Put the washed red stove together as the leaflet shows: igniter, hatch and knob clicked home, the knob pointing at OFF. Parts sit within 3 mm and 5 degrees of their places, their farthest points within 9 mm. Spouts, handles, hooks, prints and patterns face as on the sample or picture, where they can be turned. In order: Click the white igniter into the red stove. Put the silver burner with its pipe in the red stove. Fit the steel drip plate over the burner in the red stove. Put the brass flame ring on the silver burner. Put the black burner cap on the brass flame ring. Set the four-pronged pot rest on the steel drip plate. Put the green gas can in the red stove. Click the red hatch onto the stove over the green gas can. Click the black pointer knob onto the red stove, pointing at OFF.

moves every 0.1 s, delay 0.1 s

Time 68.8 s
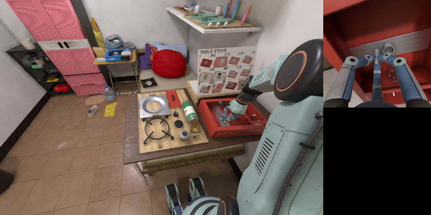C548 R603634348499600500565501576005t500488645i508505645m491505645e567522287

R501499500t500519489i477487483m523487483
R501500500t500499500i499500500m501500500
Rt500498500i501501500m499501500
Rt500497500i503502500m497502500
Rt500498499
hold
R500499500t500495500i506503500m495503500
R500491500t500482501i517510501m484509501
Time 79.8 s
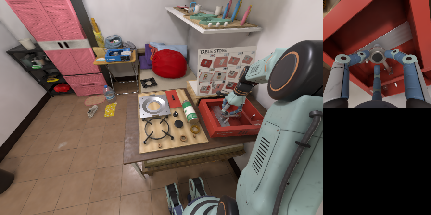C548 R600626357501600501582498557039t500473646i523514646m476514647e565523289

R479493508499482500500t500504501i497498501m503498501
R478495508500481501500m497502503
R479496508500481501500t500508497i490494495m510494495
R479497509500481500500t500498501i504502502m496502502
R478498509500481500500
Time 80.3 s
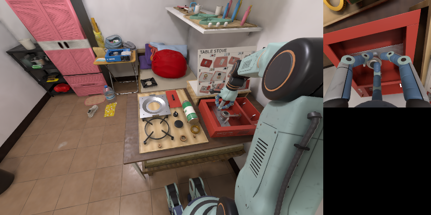C548 R589621361501600500559499580015t500483645i513507644m487507644e561522289

R478499509500480500500
R478500508500481501500
R478500508500481501500m498501500
R478500509500481500500
R478500509500481500500
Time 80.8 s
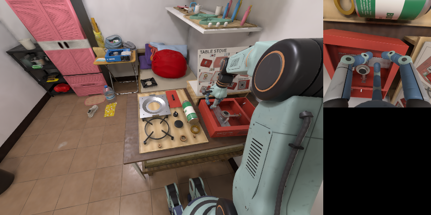C548 R577621366501600500527499596025t500479647i518510647m482510647e557523290

R478500509500481500500
R478500508500481500500
R478500508500481501500
R478501509500481501500
R478502509499481500500
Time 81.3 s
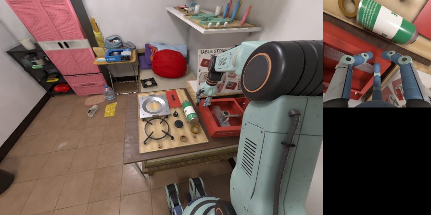C548 R565621371501600500491500600026t500479647i518510647m482510646e554524292

R478501508499481500500
R478501508500481501500
R478501509501481501500
R478501509500480500500
R478501508500480500500
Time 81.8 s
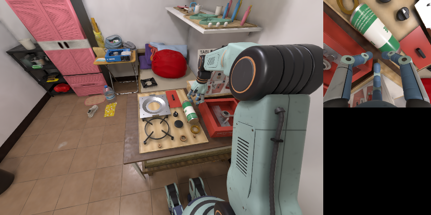C548 R554621375501600500456500590026t500479647i518510647m482510646e550527296

R477501508500481500500
R478501508500481501500
R478502509500481501500
R478502509500481500500
R478502508500481500500
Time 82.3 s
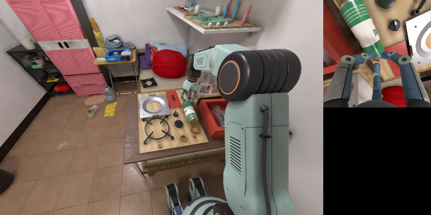C548 R540622380501600500424501565026t500479647i518510647m482510646e545531300

R478502508500481501500
R478502509500481501500
R478503509500481500500
R479504508501481500500
R479504508501481501500
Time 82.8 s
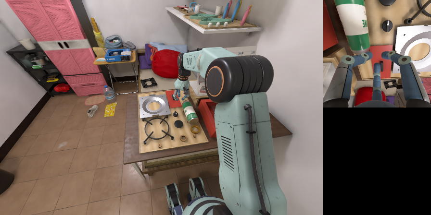C548 R530623385501600499408501538026t500479647i518510647m482510646e541535304

R479504509500481501500
R478506508500481500500
R478507508500481500500
R479507508500481500500
R481510508500483501500
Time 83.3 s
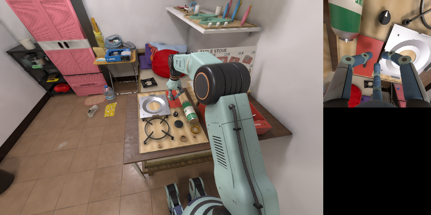C548 R518626389501600500400501503026t500479647i518510647m482510646e536542308

R483513506500487501500
R488514504500493500500
R494514502
R498509501
hold
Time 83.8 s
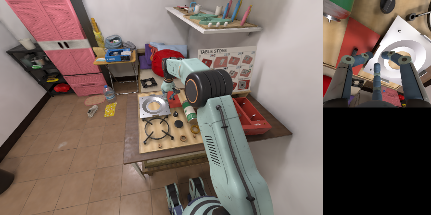C548 R511632392501600499401500483026t500479647i518510647m482510646e532548312

hold
R500505500t500501500i499499500m501500500
R499511500t500507497i491495496m508496497
R499514500t500501500i498499500m501500500
R500514500i501501501m500500501
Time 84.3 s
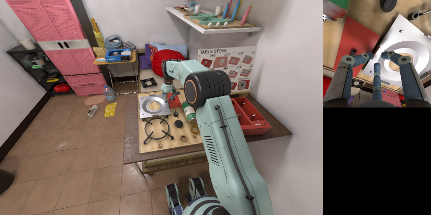C548 R510635392500600499401500483021t500481646i516509646m484509646e532549313

R500512500t500498501
R500510500i502501500
R500506500
hold
hold
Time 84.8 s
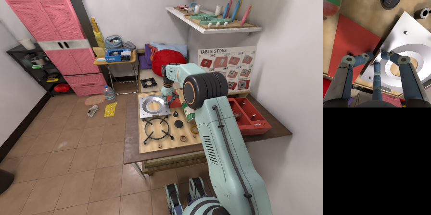C548 R510641392500600500401500483022t500481646i516509646m484510647e531551314

Rt500504500i496498500m504497500
hold
R501501500t500504500i496498500m504497500
Rt500504500i496498500m504498500
Rt500504500i496498500m504498500
Rt500504500i496498500m504498500
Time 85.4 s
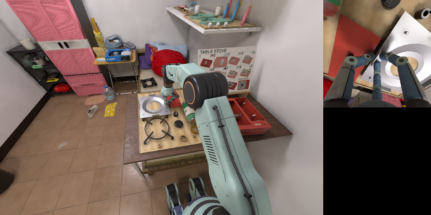C548 R510641392500600500401500483012t500486646i512507646m488506646e531551314

Rt500499500i496497500m504498500
Rt500499500i496497500m504498500
Ri496497500m499500500
Rt500502499i499499499m501499499
Rt500520489i478487483m522487483
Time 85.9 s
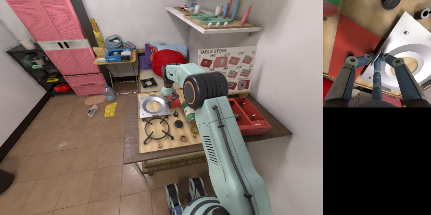C548 R510641392500600500401500483004t500486647i507504647m493504647e531551314

Rt500535474i463478458m539478458
Rt500541461i457475437m543475437
Rt500540462i458476438m542476439
Rt500539463i458476439
Rt500538464m542475440
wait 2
R501499500499500506500
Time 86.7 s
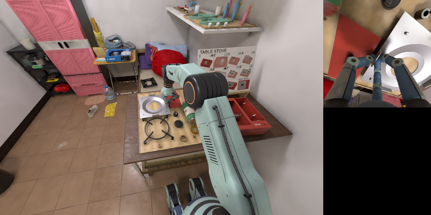C548 R510641392500600499401500483000t500491644i505503645m496503644e532551314

R502498501498500512500
R503496501498500514500t500538465
R502495500498500515500
R501493500498500515500
R502491501498500515500
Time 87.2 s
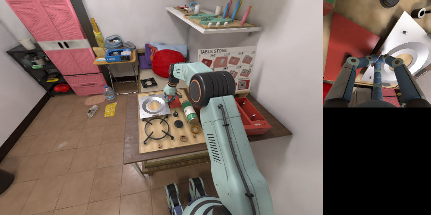C548 R511640392478598496404478484000t500492643i505504645m496504645e539550315

R501488501498500514500
R501486500498500512500
R502484497499502507500t500535468i458474440
R503482491499504502500t500534471i459474444m541474444
R506481479498509499500t500532474i461475449m539475449
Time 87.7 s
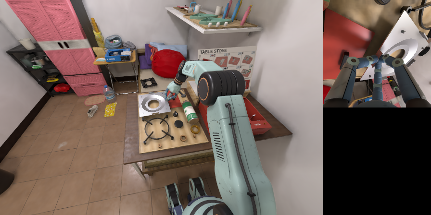C548 R511633391461592494409460486000t500494642i504505645m496505645e543547313

R510480467498514497500t500529478i463476456m537476456
R514482460498517496500t500526481i465478461m535477462
R516485456498518496500t500525483i467479465m533478465
R519488456499519496500t500522486i470480470m530480470
R521489457499518496500t500519489i473482476m527482476
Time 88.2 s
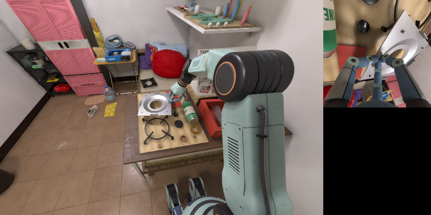C548 R516625375465594501407465510000t500493643i505505646m495505645e545528297

R523489458499518496500t500515492i477485481m523484481
R526490459499518497500t500512494i482487485m518487486
R529491461499519498500t500508496i486490489m514490489
R532492463499519498500t500504499i491493494m509492494
R534493466500518498500t500501500i495495496m505494496
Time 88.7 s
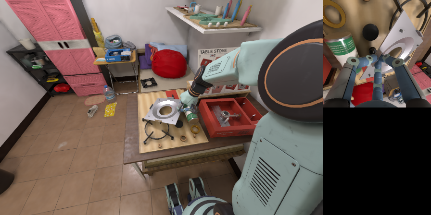C548 R530620352473596512414470542000t500492644i506506646m495506646e548513273

R537493469501518498500t500502500
R540492472501519499500
R541493476501519499500t500503499i493496496m507496496
R544494479502519499500t500504498i492496496m508496496
R537495485501515499500t500502501i497499501m502499501
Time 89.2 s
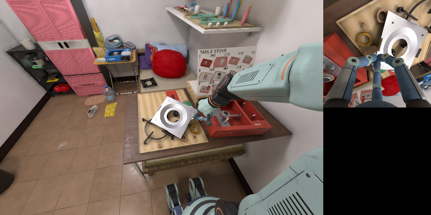C548 R550616336481596522434471569000t500491645i506503646m494503646e548507253

R519497493
Rt500503501
R500500501500500500500t500505500
R500500501t500505498i492496496m508496496
Rt500505497
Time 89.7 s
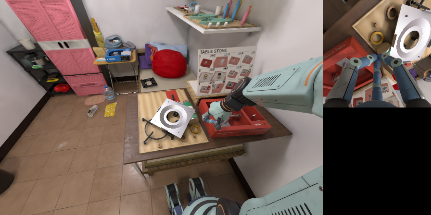C548 R560615332484595526443470577000t500492648i507504648m493504648e547506249

R500500500i493496496m507496496
Ri493496496m507496496
hold
hold
hold
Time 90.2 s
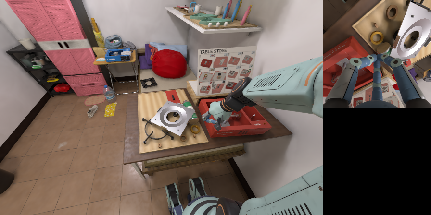C548 R560615332484595526443470577000t500492647i506503648m494503648e547506249

Rm506496496
hold
Ri494496496
hold
hold
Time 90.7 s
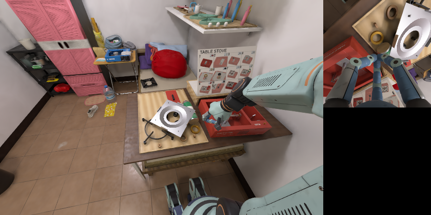C548 R560615332484595526443470577000t500492647i506503648m494503647e547506249

hold
hold
hold
Rm505496497
hold
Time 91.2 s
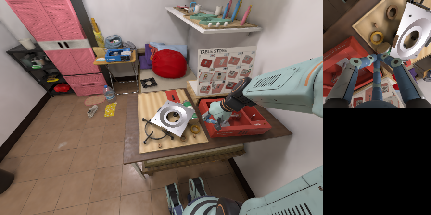C548 R560615332484595526443470577000t500492647i506503648m494503647e547506249

hold
R495500502499499498500t500501498i498499497m502498497
R488501504498497496500t500494499i506503499m494503499
R482502507496494493500t500488499i512507499m488507499
R479502508495491491500t500489500i512507500m487507500
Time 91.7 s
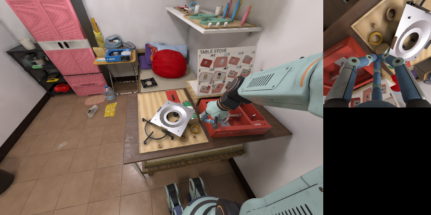C548 R557615333488596523440474575005t500488646i509504646m491504646e547506249

R478502508494489490500m491505501
R478502508493489489500
R477502509493490489500i501501500m499501500
R478503509493490490500
R479506508493490491500
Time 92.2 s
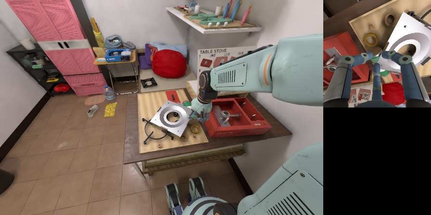C548 R545616338504599511423496564027t500479646i519510646m481510647e548508257

R480509507494492492500i499500500m501500500
R486511505496495495500
R493512502498497498500
R498509501
hold
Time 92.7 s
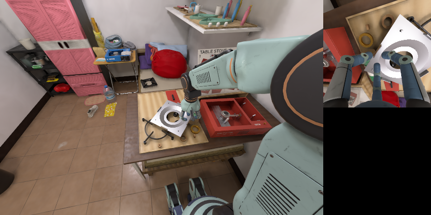C548 R538621340514599503417509555026t500479646i518510646m482510646e545511268

hold
hold
R500505500499500501500t500502499i496498498m504498498
R500511501t500514494i481490490m519489490
R500514501t500506498i492495496m509495496
R500515500t500516492i480488487m520489487
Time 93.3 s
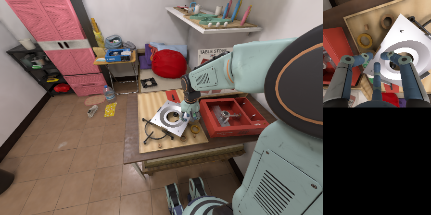C548 R538624341512599503417509555014t500484644i512507644m488507644e545512270

R500513499t500493504i510506506m490506506
R500511500
R500506500
R500502500
hold
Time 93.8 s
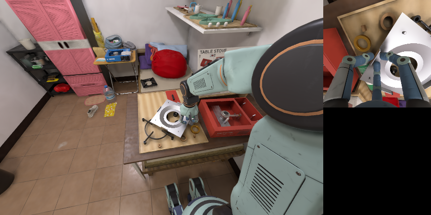C548 R538630341512599503417509555019t500482646i515509646m485508646e544514273

hold
Rt500505500i496497500m505498500
R501500500
Rt500505500i495497500m505497500
Rt500505500i495497500m505497500
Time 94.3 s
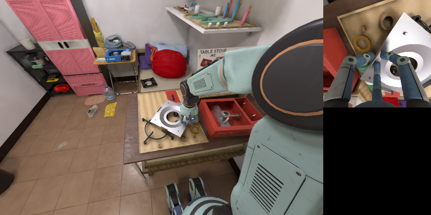C548 R538630341512599503417509555015t500485647i514508647m487508647e544514273

Rt500505500i495498500m505497500
Rt500501500i495497500m505497500
Ri495497499m501499499
Rt500499499i494496499
Rt500520489i479488484m522487484
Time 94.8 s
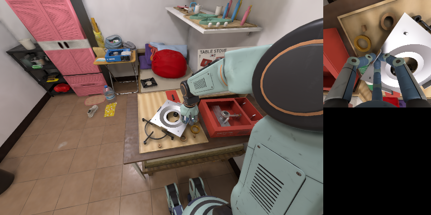C548 R538630341512599503417509555005t500488647i508505647m492505647e544514273

Rt500535474i463478459m539477459
Rt500543460i458475436m545475437
hold
Rt500541462i458475438
Rm543475439
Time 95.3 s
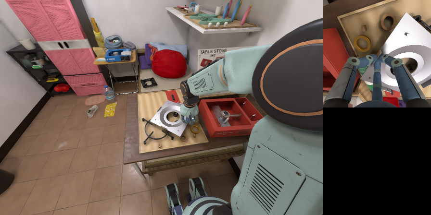C548 R538630341512599503417509555000t500491645i504503645m495503645e544514273

hold
hold
hold
hold
R501499499503500507500
R502499499506500513500
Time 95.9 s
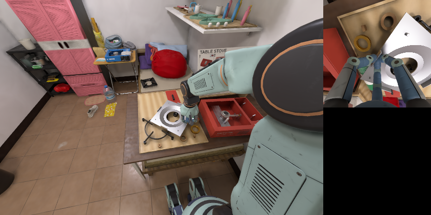C548 R538630341511599503417507555000t500491645i504503645m495503645e544514273

R503497499507499516500
R502496499507499517500
R502495500507500517500
R502493500508500517500t500539464
R502492500507499516500
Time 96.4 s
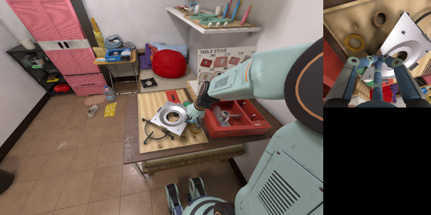C548 R539628340478596517420472553000t500493643i504505646m495505645e548510266

R501491500507499514500m543473438
R501494501504500509500
R500497500
hold
R500499500501499501500
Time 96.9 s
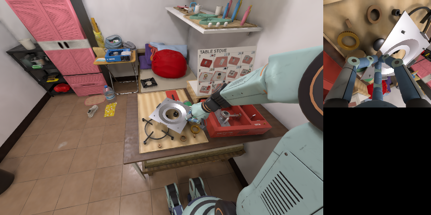C548 R539625340466591522424459551000t500494643i504505646m496505645e549510264

hold
R500500500
R500499500
R504493501500499500500
R511486502500496500500
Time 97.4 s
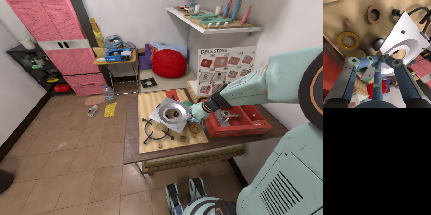C548 R539624341466591522423459549000t500494643i504505646m496505645e550510264

R524483505500493500500
R536484507500491500500
R545488509500490500500
R550491511500490500500
R551494511500490500500
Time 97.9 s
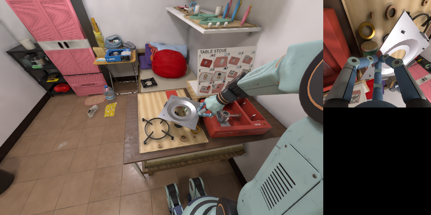C548 R559617344463592516416460537000t500494643i504505646m496505645e554512269

R551495510500490500500
R552497510501489500500
R552498511501489500500
R552499510500490500500
R552499510500490501500
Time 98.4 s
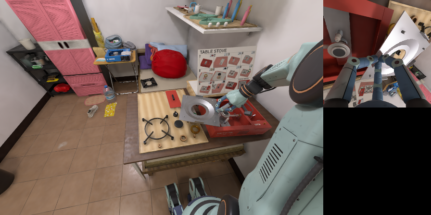C548 R584615349461592509411460521000t500494643i504505646m496505645e564517279

R552500510501490501500
R551500510501490501500
R551500511500490501500
R551502511500490501500
R548504510501491501500
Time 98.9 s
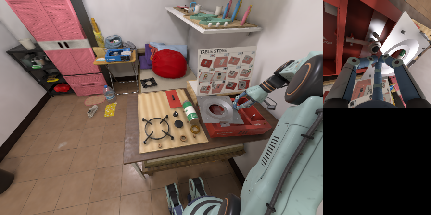C548 R612615355459591501409459504000t500494643i504505646m496505645e582530291

R543505508501493501500
R529508505501496501500
R516510503
R505506501
R501501500
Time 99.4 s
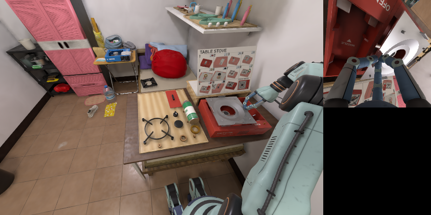C548 R628619358458591498409458495000t500494643i504505646m496505645e596545298

hold
hold
R499505502499499501500
R499511503498499502500
R499513503498499502500t500537466
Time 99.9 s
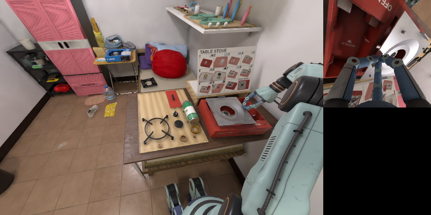C548 R628620359458591497410457495000t500494643i504505646m496505645e597546299

R500510501
R500509500
R500507500
R500504500
hold
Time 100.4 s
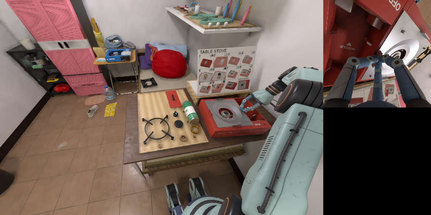C548 R628625359457590496410456495000t500494643i504505646m496506645e598550301

R500501500t500535470i460474444m541473445
Rt500532474i461475450m539474451
Rt500530476i463476454m538475455
Rt500523485i470480469m530479470
R500500500t500506497i490491490m510491491
Rt500493503i506501500m493501500
R499499500t500491503i508502500m491501501
Rt500491503i507501501
R499499500t500492503i505501501m495500501
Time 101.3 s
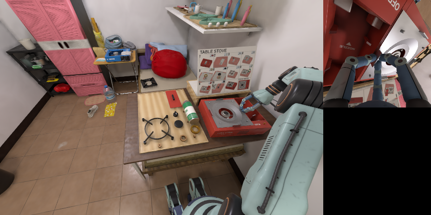C548 R628625359457590496410456495009t500488645i510507646m489507646e598549300

Rt500493503
R500500500t500493503i501500500
hold
hold
R501492500t500487502i505503500m495503500
R498484498500500499500t500472501i515509500m485509500
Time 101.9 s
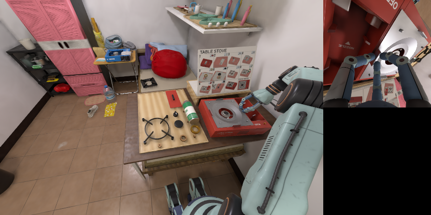C548 R628624359456590496410456495015t500485646i514508646m486507647e598549300

R488479487501497498500t500469499i524514500m477514500
R476478476503494496500t500483498
R465482469504492494500t500496499
R459489467505490493500
R455493469505488492500
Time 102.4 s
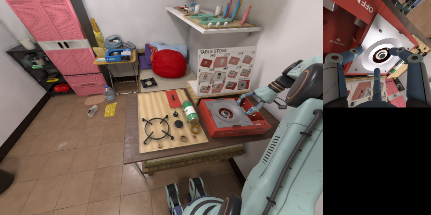C548 R616614348463593497408463485072t500455646i537521647m463521647e581528289

R453496472504488492500t500501500
R450499477503489493500
R448500481503489493500
R447502486503488493500
R445504490503488492500
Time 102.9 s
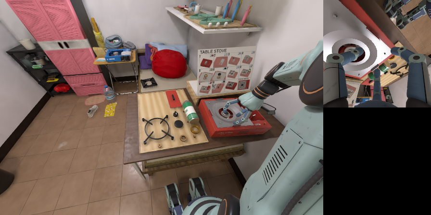C548 R590614335478597498410479462072t500456646i538522647m462522647e559513272

R445508496502488492500
R447512500502488493500
R449518505502488493500
R452525507502488493500
R462532507501490494500
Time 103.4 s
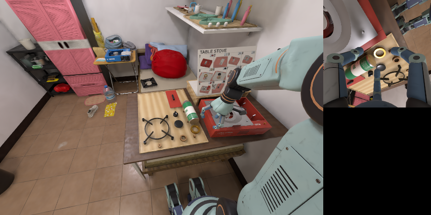C548 R565619334492600499418493444072t500456646i538522646m462522647e551510266

R474536505501492495500
R486530503501495497500
R495521501501497499500
R500511500
R500504500500500500500
